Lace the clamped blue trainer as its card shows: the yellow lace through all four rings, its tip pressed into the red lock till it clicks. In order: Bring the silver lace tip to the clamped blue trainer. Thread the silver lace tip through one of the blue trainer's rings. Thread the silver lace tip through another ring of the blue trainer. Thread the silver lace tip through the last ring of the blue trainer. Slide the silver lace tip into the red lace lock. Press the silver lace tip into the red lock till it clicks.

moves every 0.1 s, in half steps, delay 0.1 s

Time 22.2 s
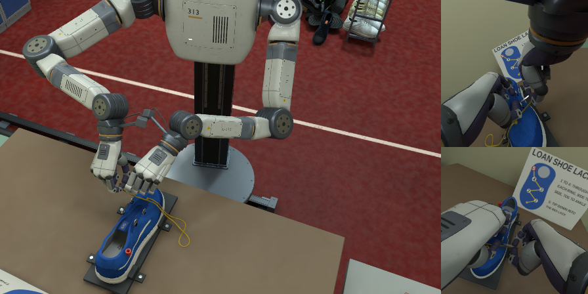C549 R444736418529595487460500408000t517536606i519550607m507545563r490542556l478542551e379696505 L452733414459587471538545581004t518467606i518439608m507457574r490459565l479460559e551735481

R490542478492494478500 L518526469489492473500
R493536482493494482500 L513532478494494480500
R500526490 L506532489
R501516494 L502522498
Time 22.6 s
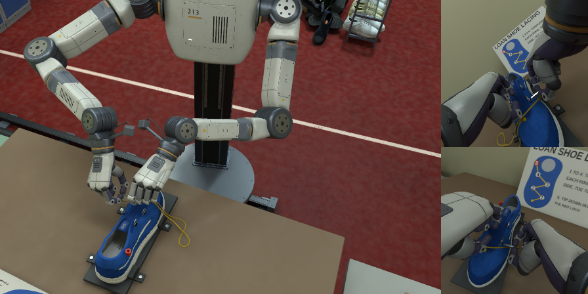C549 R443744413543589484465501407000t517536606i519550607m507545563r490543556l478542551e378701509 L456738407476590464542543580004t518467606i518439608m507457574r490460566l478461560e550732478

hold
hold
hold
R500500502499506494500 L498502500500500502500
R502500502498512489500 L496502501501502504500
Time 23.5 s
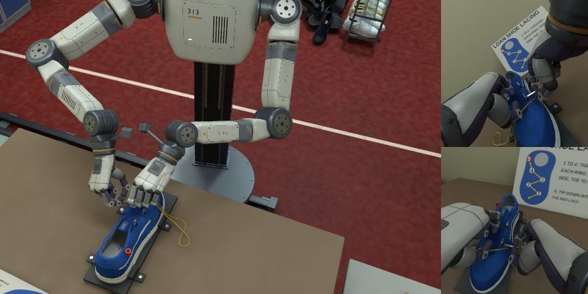C549 R444745413549585478454503411000t517536606i519550607m507545563r490543556l478542551e378704510 L455741408473589465541544580004t518467606i518439608m507457574r490460566l478461560e550734480

R515498497500510492500 L489508504504506509500e506500499
R518494493499504496500 L491506502504504509500
R520494494 L491504502503504507500
R515496495 L493504503501502506500
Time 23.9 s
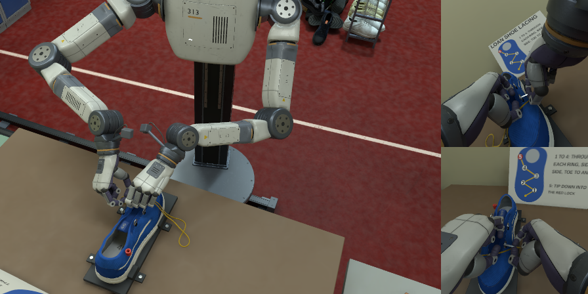C549 R446745412552581473447506415000t517536606i519550607m507545563r490543556l478542551e380706510 L453742408467589468541544580004t518467606i518439608m507457574r490460566l478461560e551734480

R511496498
hold
R502498500
Lt500496500i500505500
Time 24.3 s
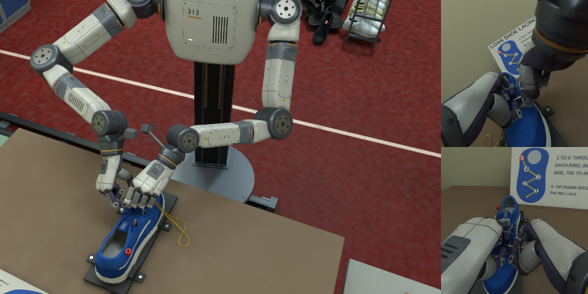C549 R448744411552581473447505415000t517536606i519550607m507545563r490543556l478542551e381707508 L452743409464588469541545579004t518467606i518439608m507457574r490460566l478461560e551735480

hold
Li501505500
Lt500503500i501505500
Li501505500
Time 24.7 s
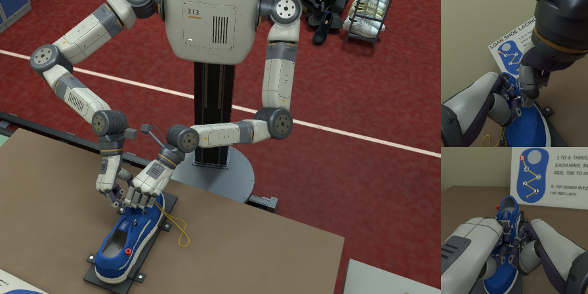C549 R448744411552581473447505415000t517536606i519550607m507545563r490543556l478542551e381707508 L452743409464588469541545579000t517464606i519443608m507457574r490460566l478461560e551735480

R500500500 Li500505499
Li500505499
Li500501500
Lt500497499i500502498m500500499l501500499
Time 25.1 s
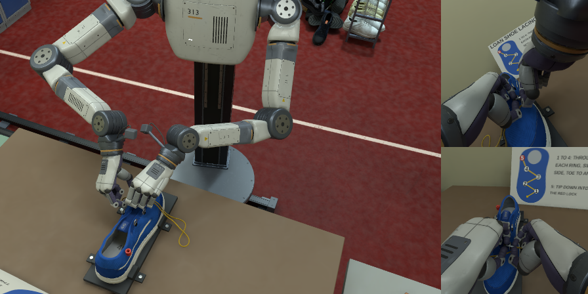C549 R448744411552581473447506415000t517536606i519550607m507545563r490543556l478542551e381707508 L452743409464588469541545579000t517467606i519449608m507456574r490460566l478461560e551735480

Lt501494498i501504497m500500497r500500497l501500497
Li501505497
Rt501504498i500498497m500500502r500499502l500499501 Lt500497499m500500497r500500497l500500497
Rt501500500i499505500m500500504r500499504l500499503 Lt500497499m500500497r500500497l500500498
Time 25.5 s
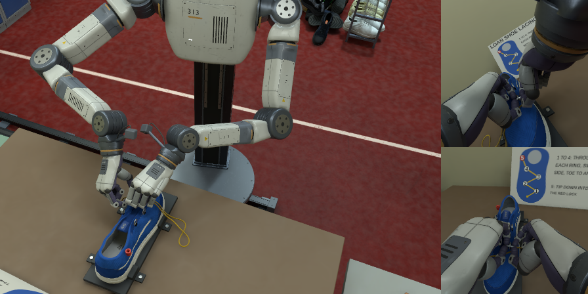C549 R448744411552581473447506415000t517536606i519550607m507545563r490543556l478542551e381707508 L452743409464588469541545579000t518464606i519450607m507456572r490460563l479461557e551735480

Rt501497501i499510501m500499509r500497507l501498507 Lm500500497l500499498
Rt501496501i499510501r500498507 Lm500500497r500499498
Rr500499505 Lt500496499i501504498l500499499
Ri499502500m500500502l500500502 Lt500495498i501505497m500500498r500499498l500500498
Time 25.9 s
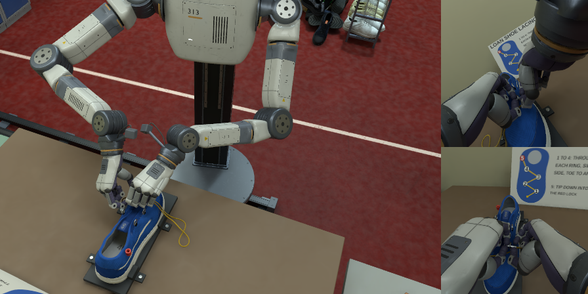C549 R448744411552581473447505415002t517534606i518559608m507543571r490540563l479539557e381707508 L452743409464588469541545579000t518464606i519450607m507456568r490460560l478460555e551735480

Rm500500502r500500502
R500498500t500499500r500500501l500500501 L502498500t500494497i501507496m500499498r500499498l501499498
R498488502 L509496498
R496476501500498502500 L518494493m500499497r500499498l500499498
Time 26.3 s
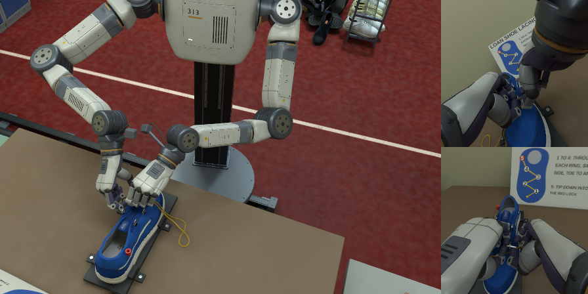C549 R448744411552581473447505415005t517533606i518562608m507543574r490540566l479539559e381707508 L452743409464588469541545579000t518463606i520450608m507456566r490459558l478459553e551735480

R498468498498492510500 L527490489501500504500
R504464493498486520500t500501500 L531484488500502510500
R506466489496480528500 L525478487500502522500
R507470485494476531500 L515472487500502533500
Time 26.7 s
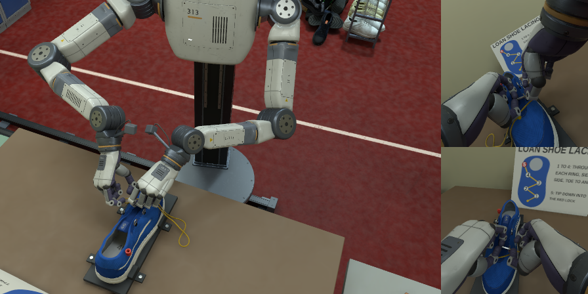C549 R448739411548584474451502413005t517532606i518562608m507543574r490540566l479539559e381703507 L456741407462587469540546580000t517463606i521450609m507455563r490458557l478458551e554735480

R507478487494478527500 L507476487499502535500
R504484491496484520500 L502480490498502528500t502494498i500508494r500499499
R503490495498492512500 L499490494498500518500
hold
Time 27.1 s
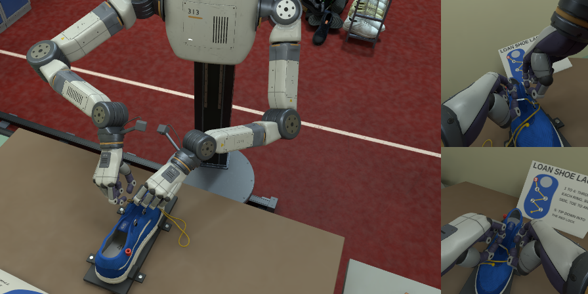C549 R449735409537590477463492408005t517533606i518562608m507543574r490540566l479539559e382699503 L457737405446579470532552579000t517463606i521450609m507455563r490458556l478458551e558737482

hold
hold
hold
R505504497502498502500 L500500500
R511508494502496502500
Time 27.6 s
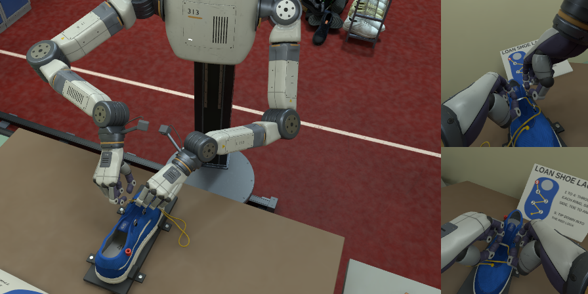C549 R449734408534591478465490407005t517533606i518562608m507543574r490540566l479539559e382699502 L457736404442575469529554579000t517464607i519450609m507455563r490457556l478458551e557738483

R520514490503494505500
R523516488501494506500
R522514490501494506500
R516510493
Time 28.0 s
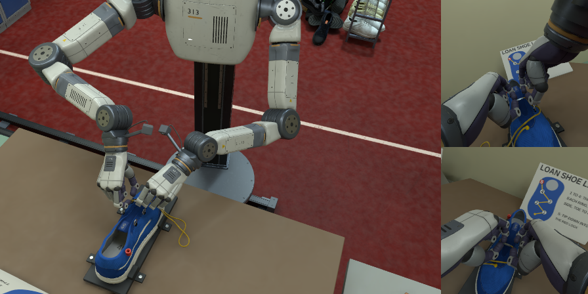C549 R451736407533592480468491406005t517533606i518562608m507543574r490540566l479539559e385699499 L457736404442575469529554579000t517464607i519450609m507455563r490457556l478458551e557738483

R509504498
hold
hold
Rt500504500i501495500
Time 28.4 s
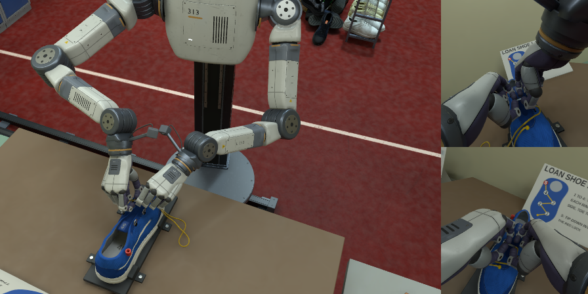C549 R454737406531593481470490405005t517533606i518562608m507543574r490540566l479539559e387700498 L457736404442575469529554579000t517464607i519450609m507455563r490457556l478458551e557738483

hold
Ri501495500
Rt500502500i500495500
Ri500495500
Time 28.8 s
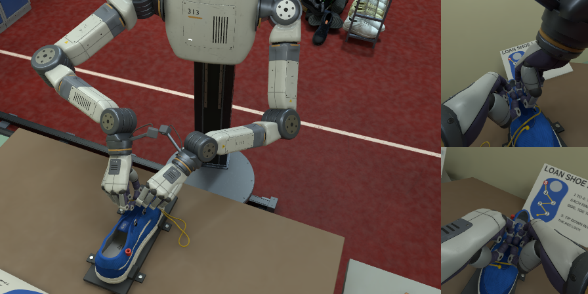C549 R454737406531593481470490405000t517537606i519556608m507543574r490540566l479539559e387700498 L457736404442575469529554579000t517464607i519450609m507455563r490457556l478458551e557738483

Rt500502500i500496499
Rt500499499i500499499
Rt501501498i501497498m500500499r500500499l500500499
Rt501504497i501495497m500500497r500500497l501500497 Lt502495498i501506495
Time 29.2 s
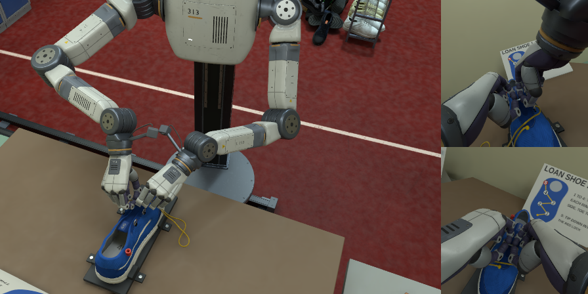C549 R454737406531593481470490405000t518537606i519553608m507543574r490540566l479539559e387700498 L457736404442575469529554579000t517464607i519450609m507455563r490457556l478458551e558738483

Ri501495497 Lt501498499i501502498
Rt500505498i501495497m500500497r500500497l501501497 Lt500501500i500499501
Rm500500497r500500497 Lt500503500i500497501
Rm500500497r500500497l500500498 Lt500506500i499495501
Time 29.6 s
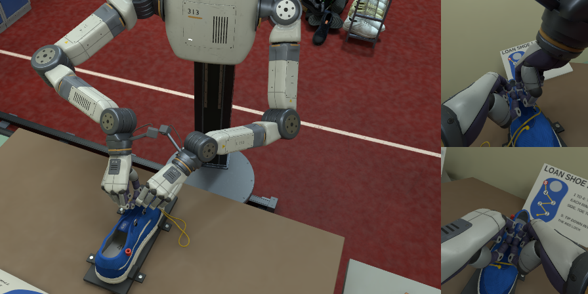C549 R454737406531593481470490405000t518538605i519552607m507544570r490540562l479540556e387700498 L457736404442575469529554579000t517465607i519449609m507455563r490457556l478458551e558738483

Ri500495498m500500497r500500497l500500498 Lt500507500i498489499m500501505r500502504l500502504
Rt500502500i500497499m500500497l500500498 Lt500501500i499492499m500501506l500501503
Rm500500497r500501498l500501498 Lt500498500m499500506r500502506l501502506
Rm500501499l500501499 Lm499500506r500500504l501500503
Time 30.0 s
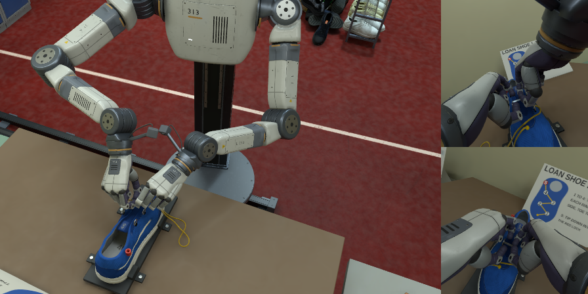C549 R454737406531593481470490405000t518538606i519552608m507544566r490540559l479540553e387700498 L457736404442575469529554579007t517469607i518439608m507456568r490459560l478460554e558738483

Rr500502500 L504498499m500500502r500500504l500500503
Rm500500501l500500501 L511496496m500500502l500500502
L515494495i500500499m500500502r500500502
L515496495r500500502
